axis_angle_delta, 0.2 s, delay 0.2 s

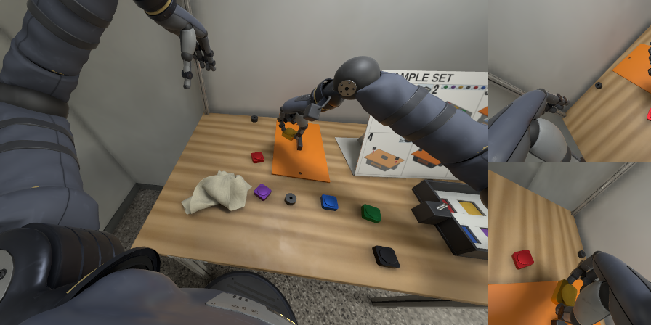R 558 33 106, 14 -4 -99, 44 90 3, 21, tips 15 21 124, 15 71 125, 6 44 64, -10 41 57, -21 41 52. L 493 279 266, 0 0 -100, -100 0 0, 96, tips 15 12 123, 21 -106 124, 4 -106 125, -13 -107 122, -28 -104 102. Base. Head 20 49. Camera 124 27 424, 62 23 -75, 34 -94 0

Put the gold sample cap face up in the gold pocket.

right position: -3.2 -10.7 -0.1; rotation: -0.01 0.05 -1.00 10.3; gripper: 0.7; thumb: 0.1 1.2 -0.2; index: 0.1 -1.1 -0.2; middle: 0.0 0.1 -0.2; ring: -0.1 0.2 -0.1; little: 0.0 0.0 0.0
left position: 0.0 0.0 0.0; rotation: 0.88 -0.44 0.14 0.1
base: 0.0 0.0 0.0
